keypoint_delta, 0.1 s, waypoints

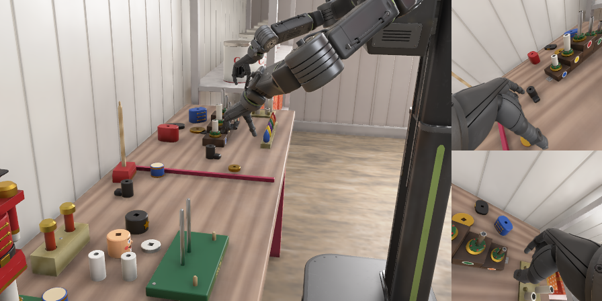R 66 346 1721, 1 100 -1, -82 1 57, 22, tips 12 15 105, 13 63 106, 6 37 62, -8 34 55, -18 33 50. L 43 403 1272, 11 96 25, 93 -2 -36, 61, tips 13 10 103, 12 -89 104, 5 -36 62, -8 -34 56, -18 -33 50. Base. Camera 507, 0 34 94, 100 -1 0

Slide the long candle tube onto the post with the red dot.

R534516562488501498506500505t500500500i500500500m500500500r500500500l500500500 L500500500504500499495500501t500500500i500500500m500500500r500501499l500499499 B500499500
